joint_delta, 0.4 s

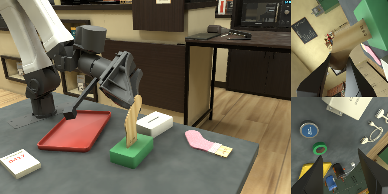R joints -10 -19 122 47 83 33, 341 -303 133, 51 3 -86, 56 74 37, 75. L joints -21 -17 166 -48 74 46, 403 350 105, 98 9 -18, -19 64 -75, 36. Camera 783 13 318, -66 66 -36, 71 70 -3

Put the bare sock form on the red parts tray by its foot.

L499456476569498499490
